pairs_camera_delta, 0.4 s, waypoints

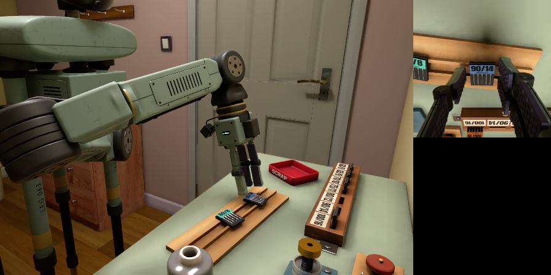R 88 98 616, 22 97 13, 54 -23 81, 40. Base. Camera 1226, 1 -96 -29

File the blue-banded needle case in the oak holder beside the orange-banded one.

position x=+0 y=+16 z=+5 rotation rx=+0.0 ry=+0.1 rz=+0.0 | base forward=+0 left=+0 turn_left=+0.0
